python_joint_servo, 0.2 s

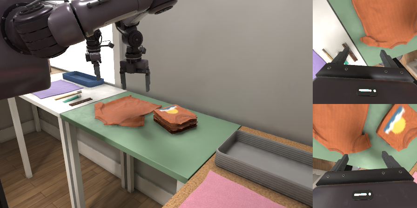R joints 113 30 -114 104 -72 12 140, 485 -121 177, 7 -1 -100, 37 -93 3, 98. L joints 113 36 -117 101 -73 12 122, 505 170 176, 7 1 -100, -52 -85 -4, 91. Torso joints 734. Base. Camera -192 -777 482, 72 58 -38, 63 -78 2
right.servo_j([1.973, 0.528, -1.998, 1.813, -1.262, 0.211, 2.445])
right.gripper.move(0.098)
left.servo_j([1.980, 0.630, -2.037, 1.768, -1.266, 0.212, 2.124])
left.gripper.move(0.091)
torso.move(0.734)
base.move(0.000, 0.000, 0.000)

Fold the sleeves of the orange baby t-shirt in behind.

right.servo_j([1.923, 0.548, -2.018, 1.790, -1.245, 0.183, 2.472])
right.gripper.move(0.058)
left.servo_j([1.924, 0.619, -2.047, 1.717, -1.254, 0.193, 2.182])
left.gripper.move(0.051)
